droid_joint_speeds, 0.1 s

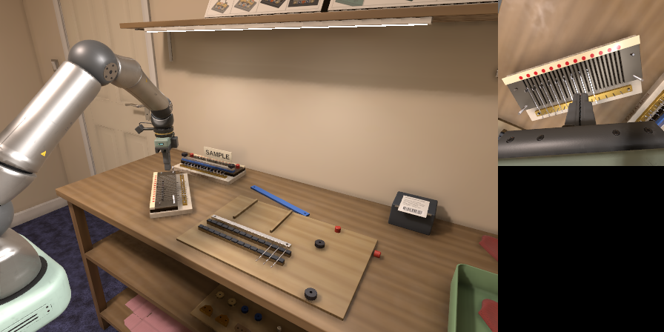R joints 9 42 32 87 -25 58 -97, 606 119 917, 0 0 -100, 80 60 0, 1. Torso joints 487. Base. Camera -67 -711 1343, 76 52 -38, 57 -82 0

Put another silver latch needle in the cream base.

[-0.21, 0.20, 0.09, -0.23, -0.15, 0.13, -0.32, 1.00, 0.000, 0.000, 0.000, 0.00]
